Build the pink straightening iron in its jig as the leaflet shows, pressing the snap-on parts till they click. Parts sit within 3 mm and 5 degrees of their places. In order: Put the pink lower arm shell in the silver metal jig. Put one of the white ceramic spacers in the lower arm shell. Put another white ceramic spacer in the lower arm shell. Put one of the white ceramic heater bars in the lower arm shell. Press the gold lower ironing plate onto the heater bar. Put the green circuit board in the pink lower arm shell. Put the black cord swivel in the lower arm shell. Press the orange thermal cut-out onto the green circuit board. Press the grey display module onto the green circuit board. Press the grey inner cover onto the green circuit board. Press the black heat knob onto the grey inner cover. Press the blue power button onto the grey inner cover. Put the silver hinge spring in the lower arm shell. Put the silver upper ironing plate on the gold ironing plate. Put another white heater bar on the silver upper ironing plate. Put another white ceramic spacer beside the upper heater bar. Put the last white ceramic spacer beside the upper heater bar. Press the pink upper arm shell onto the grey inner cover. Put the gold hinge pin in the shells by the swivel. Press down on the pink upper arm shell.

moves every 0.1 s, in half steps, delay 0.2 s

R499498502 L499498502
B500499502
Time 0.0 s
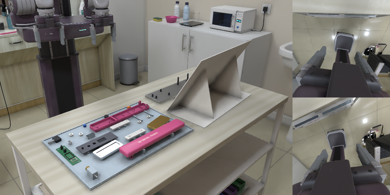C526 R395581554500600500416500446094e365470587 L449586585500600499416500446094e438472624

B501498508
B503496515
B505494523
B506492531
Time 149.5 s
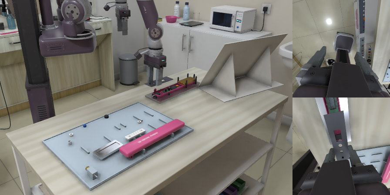C526 R516620543499600499567500426045e483503547 L469586641501600500534500406094e431470639

R535544538
R516540519
R504526506
R499512502
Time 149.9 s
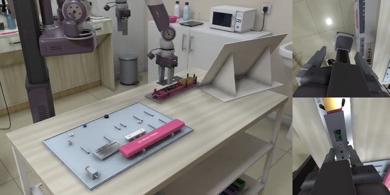C526 R527626553499600499567500426045e489510551 L469587641501600500534500406094e431470639

hold
hold
hold
hold
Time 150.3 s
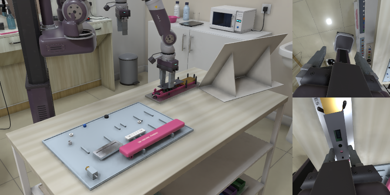C526 R527629554500600500568500426045e490513552 L469586641501600500534500406094e431470639

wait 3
R500506500
R500516500500502500500
R499520502
R497518501
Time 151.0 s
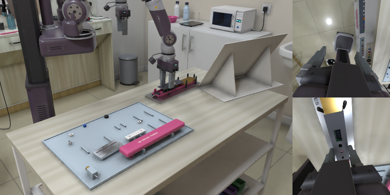C526 R528631554500600500567500426045e490514552 L469586641501600500534500406094e431470639

R496514500
R496510499
hold
hold
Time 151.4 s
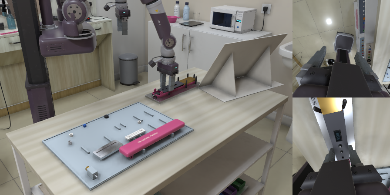C526 R528633554501600500567500426045e492517552 L469586641501600500534500406094e431470639

hold
R496500500
R496492500e491498501 Le501500498
R496484499
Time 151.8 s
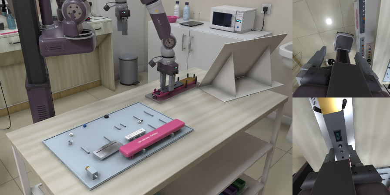C526 R528633554501600500567500426045e492517552 L469587641501600500534500406094e431470639

R498476499
R497480501
R497486501
hold
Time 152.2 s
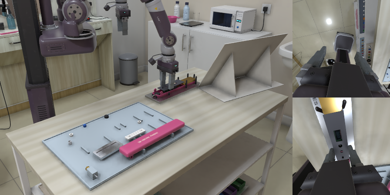C526 R527630554500600500567500426045e490515552 L469586641501600500534500406094e431470639

hold
R500498500
hold
hold
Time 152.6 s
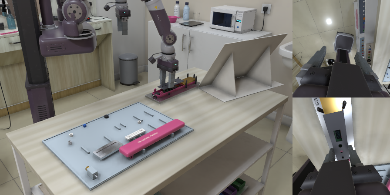C526 R528629554500600500567500426045e490514552 L469586641501600500534500406094e431470639

hold
hold
R496500499
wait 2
R497496501
hold
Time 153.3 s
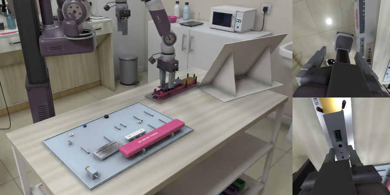C526 R527630554500600500567500426045e489514552 L469586641501600500534500406094e431470639

hold
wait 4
R497506501499500502500
R497512501497498503500
R499518502
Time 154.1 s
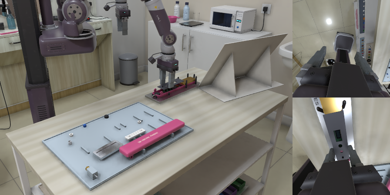C526 R527630554499600500567500426045e490515552 L469586641501600500534500406094e431470639

R497520501
R498514499
R498508499
hold
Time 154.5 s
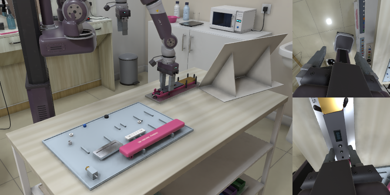C526 R527634554498600498568500426045e491518552 L469586641501600500534500406094e431470639

hold
hold
R498500499
R498492499
R498484499
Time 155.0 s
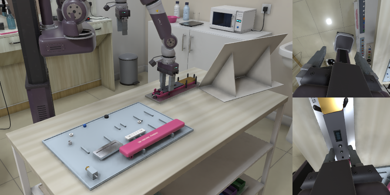C526 R527634554498600498568500426045e491518553 L469587641501600500534500406094e431470639

R496478500
R496480500
R496486500
hold
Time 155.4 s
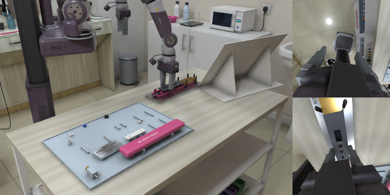C526 R527631554499600498568500426045e490515552 L469586641501600500534500406094e431470639

hold
R500498500
hold
hold
